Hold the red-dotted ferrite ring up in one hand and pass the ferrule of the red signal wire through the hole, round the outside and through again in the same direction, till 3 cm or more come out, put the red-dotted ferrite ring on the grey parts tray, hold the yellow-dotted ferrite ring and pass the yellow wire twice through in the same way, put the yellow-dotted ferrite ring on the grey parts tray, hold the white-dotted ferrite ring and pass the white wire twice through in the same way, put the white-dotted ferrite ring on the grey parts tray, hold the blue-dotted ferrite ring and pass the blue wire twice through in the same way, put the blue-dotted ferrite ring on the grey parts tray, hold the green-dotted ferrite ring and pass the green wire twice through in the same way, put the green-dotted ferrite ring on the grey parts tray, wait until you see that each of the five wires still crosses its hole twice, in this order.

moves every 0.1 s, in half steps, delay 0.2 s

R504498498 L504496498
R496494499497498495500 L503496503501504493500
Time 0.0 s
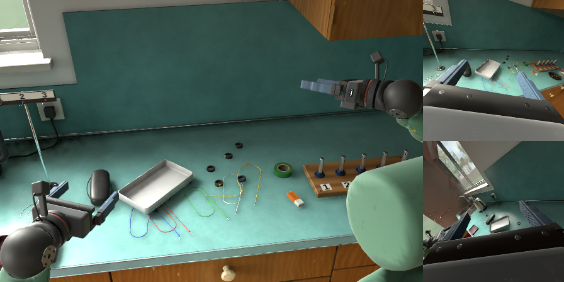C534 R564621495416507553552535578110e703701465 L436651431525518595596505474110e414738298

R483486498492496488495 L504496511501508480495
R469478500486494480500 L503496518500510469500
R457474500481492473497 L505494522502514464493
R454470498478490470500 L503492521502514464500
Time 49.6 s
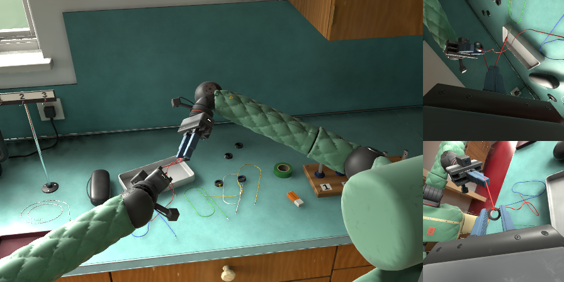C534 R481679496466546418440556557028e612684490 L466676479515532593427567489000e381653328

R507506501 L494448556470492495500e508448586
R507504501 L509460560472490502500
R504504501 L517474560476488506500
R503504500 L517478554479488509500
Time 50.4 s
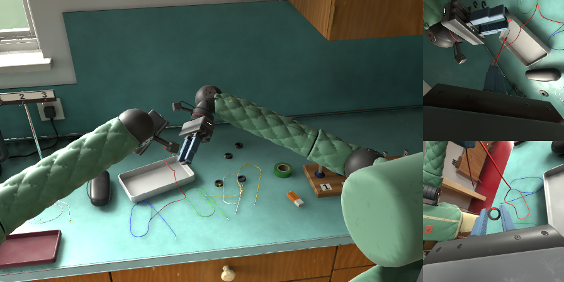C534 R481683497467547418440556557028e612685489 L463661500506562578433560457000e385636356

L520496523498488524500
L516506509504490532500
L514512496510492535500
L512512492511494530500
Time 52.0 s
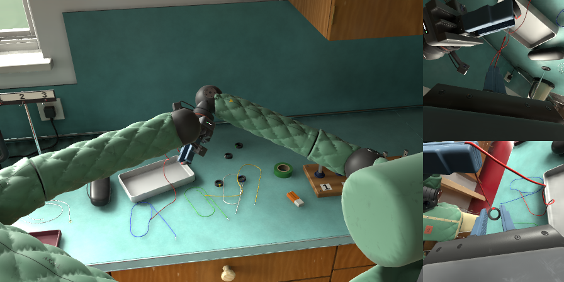C534 R481683497466547418440556557028e612685489 L469663506472556578422535447000e393627377

L515516497
L518522497
L517520496
L516518493
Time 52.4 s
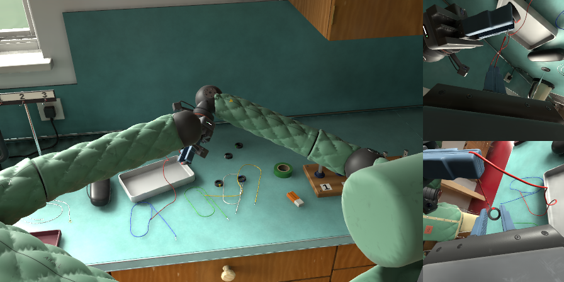C534 R481683497466547418440556557028e612685489 L471664506472556578422535447000e394628378

L516518490503500500500
L516524487508498494500
L517528483515496489500e494532500
L513530482519496484500
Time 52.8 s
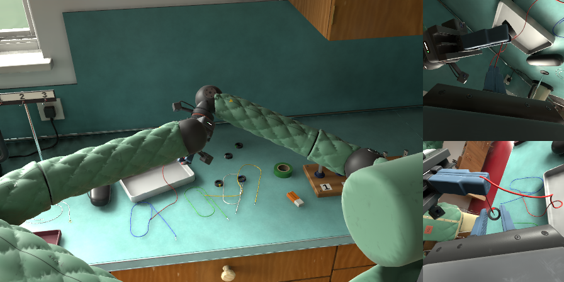C534 R481683497466547418440556557028e612685489 L473669505472555579423535448000e394630379

L513532482521496484500
L510530485519496484500
L510526488516498487500
L507512492
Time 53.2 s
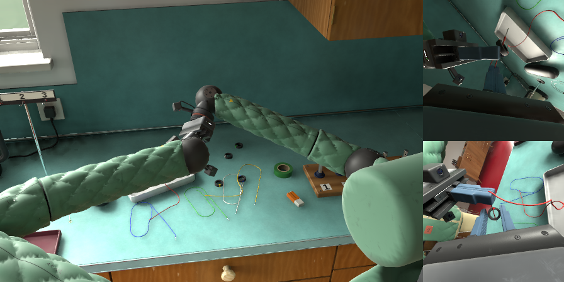C534 R481683497466547418440556557028e612685489 L476676502475548584428549450000e392637377

L505504494504500498500
L504496498
hold
hold
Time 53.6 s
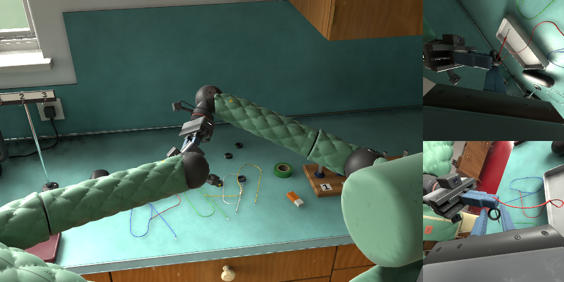C534 R481683497466547418440556557028e612685489 L477680501477543587432557453000e391642376

hold
hold
hold
hold
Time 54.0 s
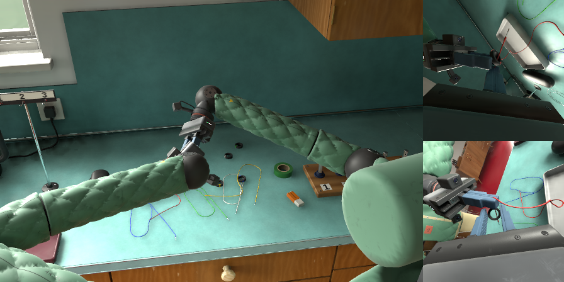C534 R481683497466547418440556557028e612685489 L477680501477543587432557454000e391642376

hold
L504496498500500500510
hold
hold
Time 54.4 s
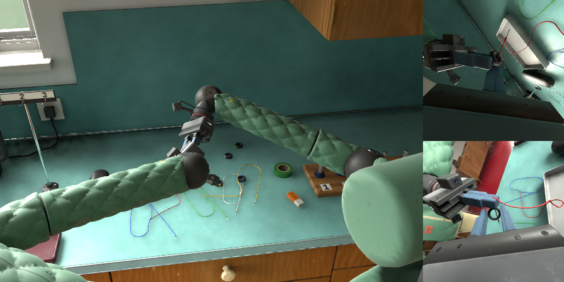C534 R481683497466547418440556557028e612685489 L477680501477543587432557454000e391642376

hold
L504492493
L507486482
L510480467e496490489
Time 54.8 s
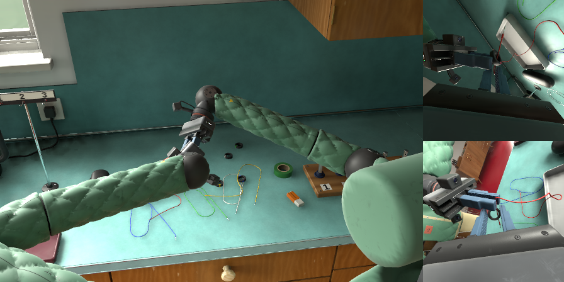C534 R481683497466547418440556557028e612685489 L477680501477543587432557454010e391642376

L513474454
L526480448494500500506
L542498451485502503500
L554516465476502506513
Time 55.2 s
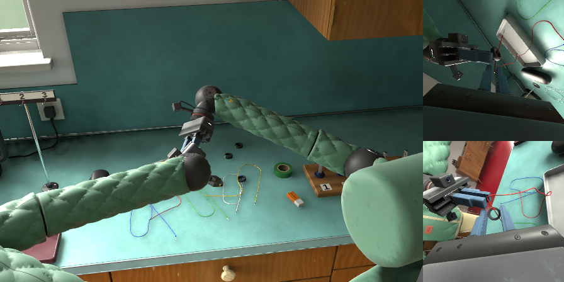C534 R481683497466547418440556557028e612685489 L478677495477543587432557454010e390640373

L558530476471502507500e527478560
R503498500 L555532482471502507503
L544524485478502505500
L529514488485502503500
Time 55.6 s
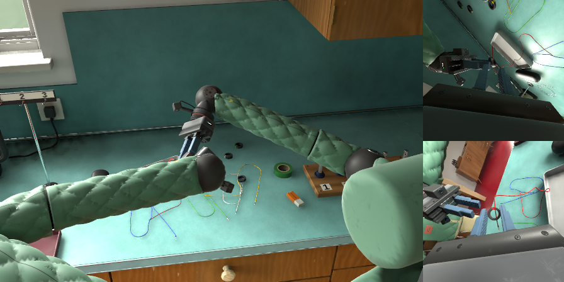C534 R481683497467547418440556557028e612685489 L487679487476554580430548447023e393637379

hold
hold
R503496497
hold
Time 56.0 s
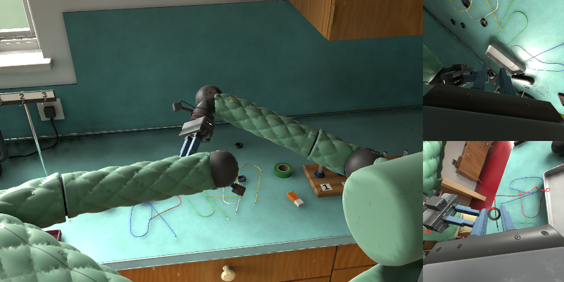C534 R481683497467547418440556557028e612685489 L493683485476563574428539443026e396634386

hold
hold
hold
hold
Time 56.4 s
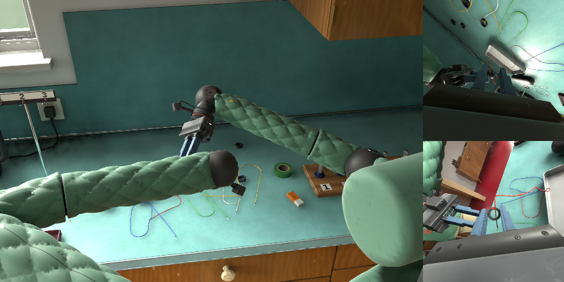C534 R481683497466547418440556557028e612685489 L493683485476563574428539443026e396634386

L502504507511496496500
L500508516522492493500
L499514523532490490500e499542507
R503498500 L496514526535490490500
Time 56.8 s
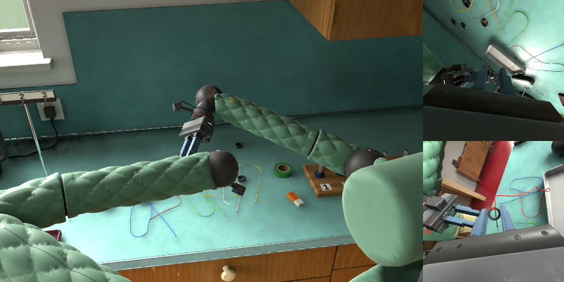C534 R481682497466547418440556557028e612685489 L493683486476562575429541443026e396635386

L498514527535490490500
L497512529533490489500
L494516534526492491500
Re485500495 L490518542518496494500e507534514
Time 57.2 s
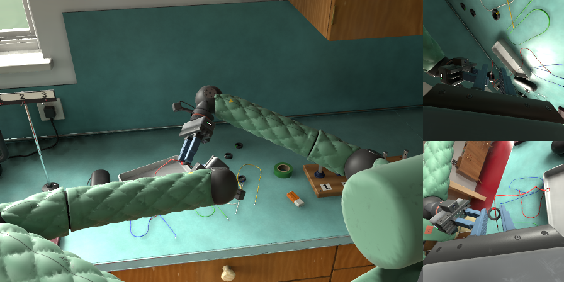C534 R481683497466547418440556557028e612686489 L492687491474545585436558450026e396644387

L490514542510498498500e505522515
L491510535e507514511
L496504517e502510510
Le502510504
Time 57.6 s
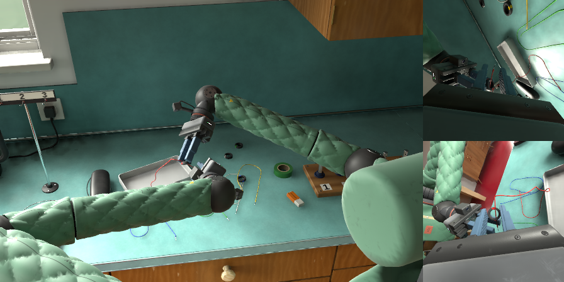C534 R481683497466547418440556557028e612685489 L490691500473534590441568456026e397650390

L503494500
L504498498500500500474
hold
hold
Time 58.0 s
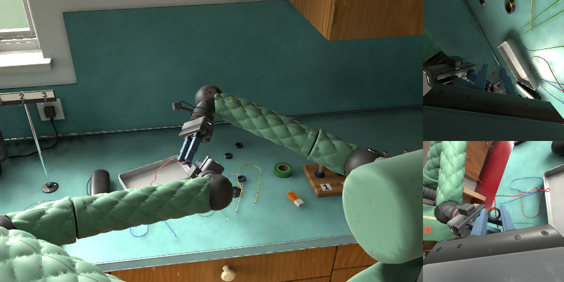C534 R481683497466547418440556557028e612685489 L489692502473534590441568456026e397651390

L501496498
R501496498498500499500 L503496497
R496498502495500488500 L505502494499504502500
R490502505490502478500 L509506492496508502500
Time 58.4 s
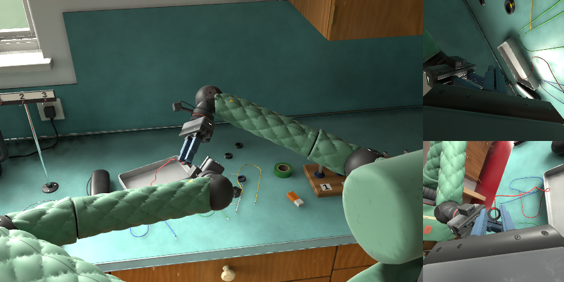C534 R481683497466547418440556557028e612685489 L489692502473534590442568456002e397651390

R486504507488504471500 L509510489494512500500
R484506507488504468500 L510510488494514500500
R484506507487504466500 L512512486493514502500
R485506508487504466500 L515514486492514503500
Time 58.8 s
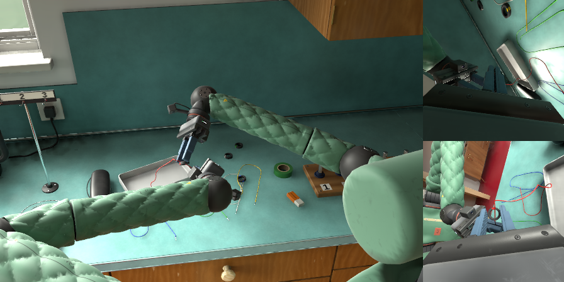C534 R479684498471545416449567554028e607682489 L490693501477536590439567457002e396651389

R488504508486504467500 L516514487492516503500
R488502505489502472500 L515514486492516501500
R493502502493500484500e451490487 L514514483492516501500e493490486
L514514483492516501500
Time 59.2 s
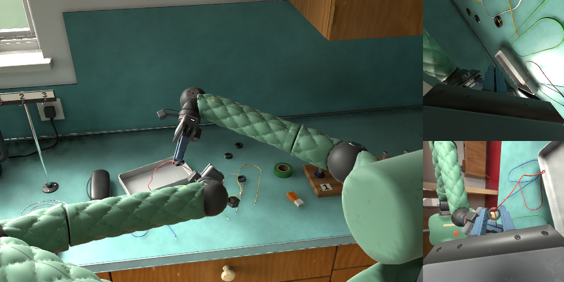C534 R475685501480543412468582547028e597678487 L492697499485541590434563461002e395651385

L515514486493516502500
R506494500 L512512489493514502500
L510510488493512502500
L509508489493510502518
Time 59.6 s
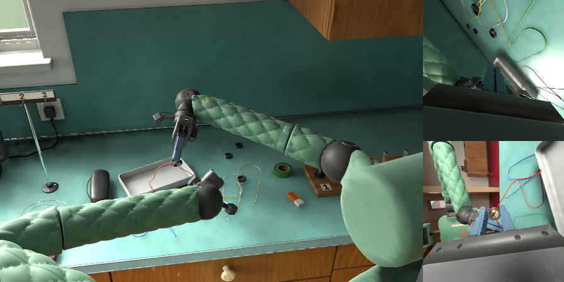C534 R474686501483541411475586544028e594676487 L494700496495545589429561465002e393650382

L508504494
hold
R503496497
L503496497
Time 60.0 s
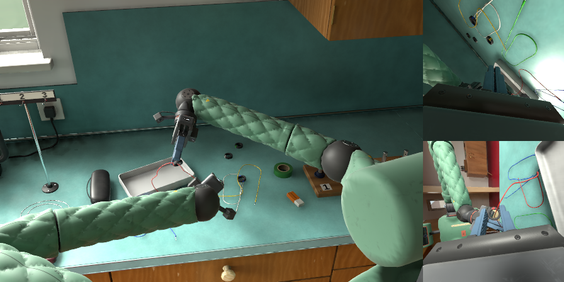C534 R474686501483541411475586545028e594677487 L496702494500549587426559467007e392649380

L499488486501502498500
L494476474501504496505
L480460462506508490500e475494431
R503496497 L464446459509510484500
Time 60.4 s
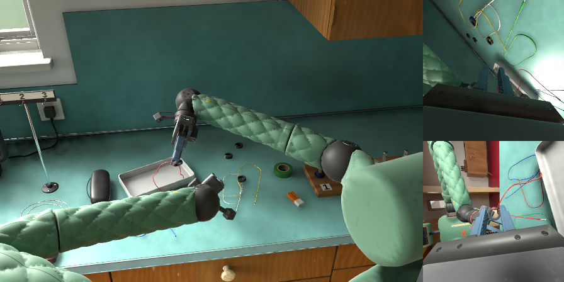C534 R474686501483541411475586545028e594677487 L495702493501549587426559468020e392649379

L447440473510514479500
L439442488511516478500
R503498500 L448456500511514481500
L466470503507510485500
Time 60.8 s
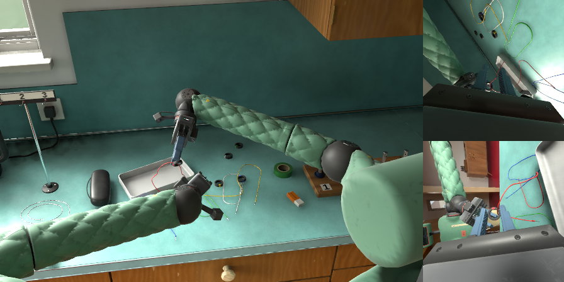C534 R474686501483542411475586545028e594677487 L488693486512544589431568476025e385648360

L485484503
R504496498
R504496498
L503496497e502498507
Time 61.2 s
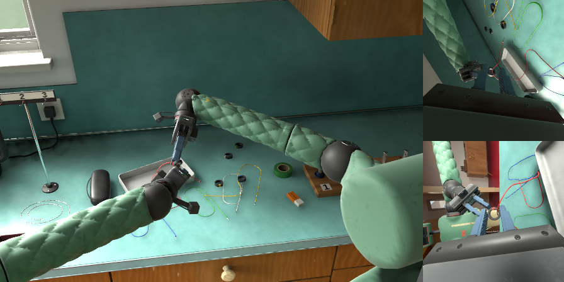C534 R474686501483541411475586545028e594677487 L480686487523538590437576484025e382649346

Le500494506
R503496497
hold
hold
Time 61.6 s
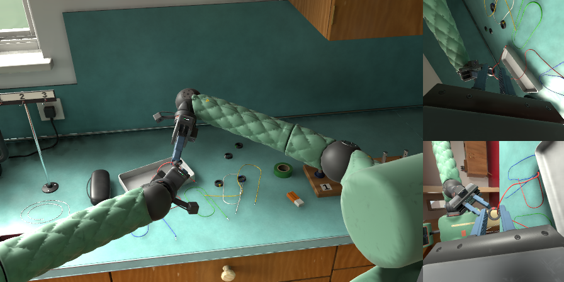C534 R474686501483541411475586545028e593677487 L480686486523538590437576484025e382648346

hold
hold
hold
hold
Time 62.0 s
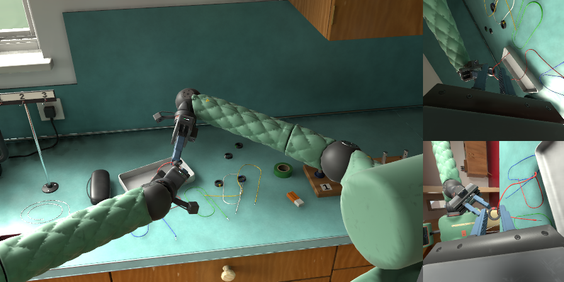C534 R474686501483541411475586545028e593677487 L480686487523538590437576484025e382648346

hold
hold
hold
hold
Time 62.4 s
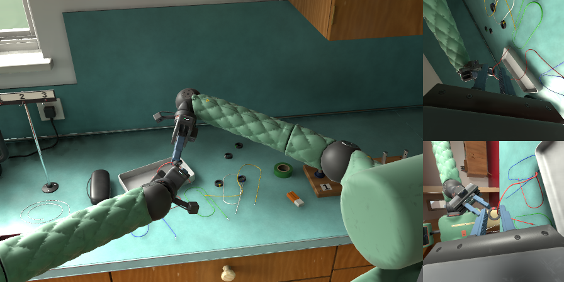C534 R474686501483541411475586545028e594677487 L480686487523538590437576484025e382648346

hold
hold
hold
hold
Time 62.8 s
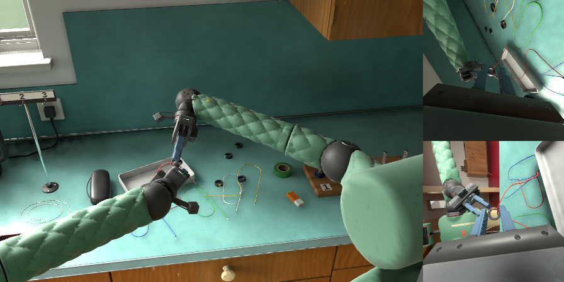C534 R474686501483541411475586545028e594677487 L480686487523538590437576484025e382648346

R504492495500512500500 L504498498503492503500
R504490493500524500500 L505498497508484507500
R508488494500530500500 L510500495508480509500
R507486492500532500500 L508498494508478509500
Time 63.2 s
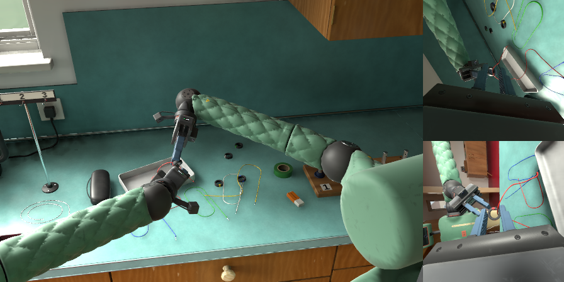C534 R474686501481542411476586545028e595677487 L480686487521537590437576484025e382648347

R505486491500532500500 L507500492508478509500
R505488491499532502500 L507498492509476511500
R504486493499532502500 L508498494508476512500
R505486494500532500500 L508498494509474511500e512508560
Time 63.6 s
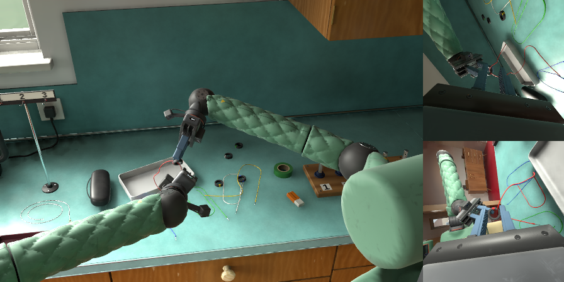C534 R475684500462542417487586550028e608681490 L481687486505533594435573478025e383652352

R505486494500532500500 L507498492509476511500
R507488495500532500500 L508498491509476511500
R507488495500530500500 L508498491508476509500
R507488495502528501500 L509498492508478509500
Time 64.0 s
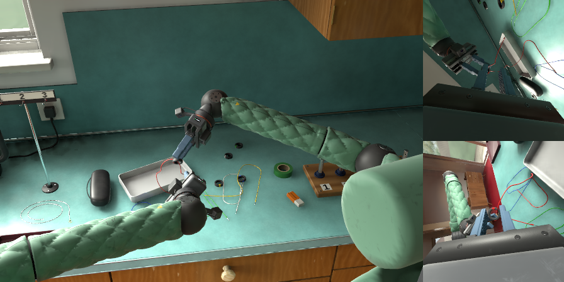C534 R475682498445542428498586551028e621683491 L482687484487526596434569472025e386653363

R505490494500522503500 L507498492507478511500
R505492497499516502500 L507498492507480511500
R503494497500508500500 L504498495505488507500
L503498497
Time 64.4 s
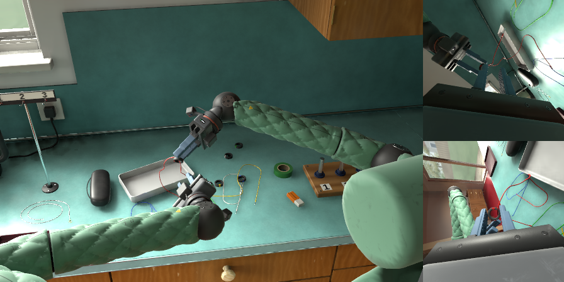C534 R476680498431542440508586551028e631683491 L483688483470520593434567465025e390656374

R503496497500500500500
hold
L503498500500498500500
L500500513500490500500
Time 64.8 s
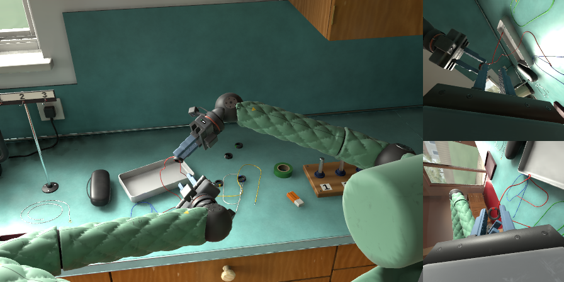C534 R476680498429542443510586551028e633683492 L483688482465517592434566463025e391658377

L496502526500484500500e519502545
Re490498499 L492504540500480500500e524504555
R504496498 L487506546500482500500e523508546
L485506539500488500500e518510531
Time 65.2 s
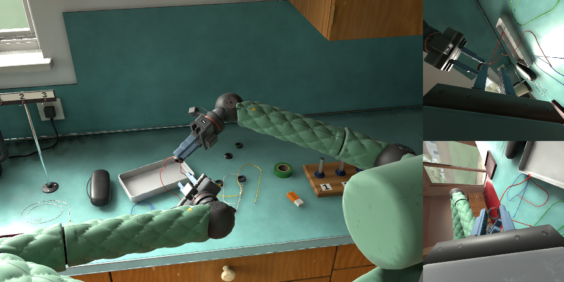C534 R476680498430542443510586550028e633683492 L482688485460517590437566459025e393658382

L487504528e505504512
R501498496 L493502515
hold
hold
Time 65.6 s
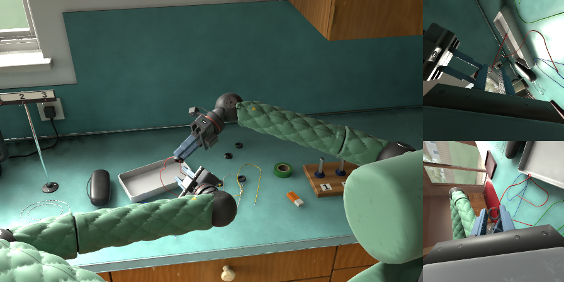C534 R476680498430542442510586550028e633682492 L479690493452517586441566453025e396658388

L504496498500500500475
hold
R503496500
hold
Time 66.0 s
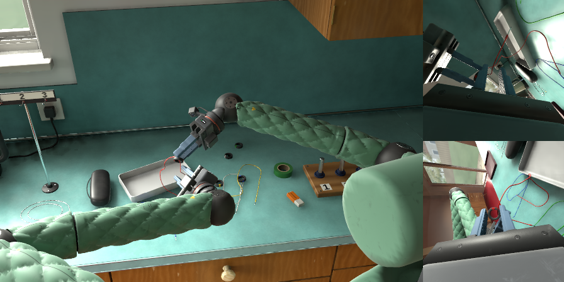C534 R476680498430542442510586550028e633682492 L478690494452517586441566453025e396658388

L503498497500502500500
R500496500500490500500 L508498494497512497500
R496496505500480500500 L512500489494524492500
R492498506500472500500 L515500486492532491500
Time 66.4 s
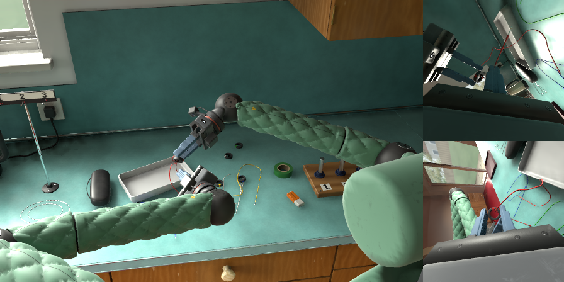C534 R476680498430542442510586550028e633682492 L478690494452518586441566454000e396658388

R492498509500472500500 L516502485491536489500e471492433
R495498509500474500500 L519502484492538488500e475484434
R497498510502474501500 L521502484492538488500
R497498513502472501500 L523506483491538489500
